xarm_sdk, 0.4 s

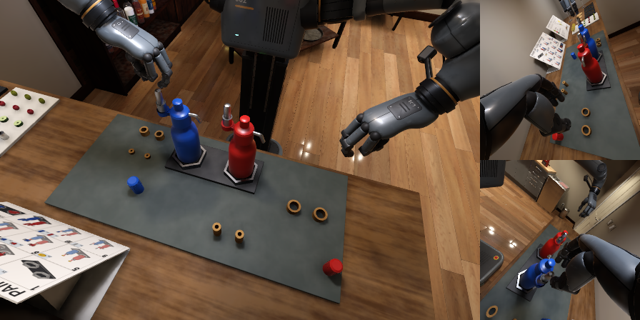R 512 -169 337, -1 1 -100, 1 100 1, 30, tips 17 24 124, 26 70 124, 6 70 125, -13 40 67. L 538 319 308, 0 0 -100, -51 86 0, 38, tips 17 -20 123, 26 -74 125, 6 -74 125, -13 -40 67. Base. Camera 910 147 704, -54 -13 -83, -28 96 4
right.set_servo_cartesian([511.8, -168.6, 337.2, 179.5, -0.3, 179.5])
right.set_gripper_position(262)
right.move_thumb(16.5, 23.9, 123.6)
right.move_index(25.6, 70.1, 124.3)
right.move_middle(5.6, 69.9, 124.7)
right.move_ring(-13.1, 40.2, 66.7)
left.set_servo_cartesian([538.2, 318.8, 308.4, -180.0, 0.2, -149.2])
left.set_gripper_position(332)
left.move_thumb(17.1, -19.7, 123.2)
left.move_index(26.0, -73.6, 124.8)
left.move_middle(5.6, -73.8, 124.8)
left.move_ring(-13.1, -40.2, 66.6)
base.move(0.0, 0.0, 0.0)

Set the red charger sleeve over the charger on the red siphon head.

right.set_servo_cartesian([517.7, -241.6, 332.5, 179.6, -0.3, 170.6])
right.set_gripper_position(266)
right.move_thumb(16.7, 24.3, 123.6)
right.move_index(25.4, 70.0, 124.3)
right.move_ring(-13.1, 40.2, 66.8)
left.set_servo_cartesian([583.0, 331.2, 262.8, -180.0, 0.3, -127.0])
left.set_gripper_position(402)
left.move_thumb(17.1, -15.7, 123.2)
left.move_index(25.9, -77.6, 124.8)
left.move_middle(5.6, -77.8, 124.8)
left.move_ring(-13.3, -40.3, 66.1)
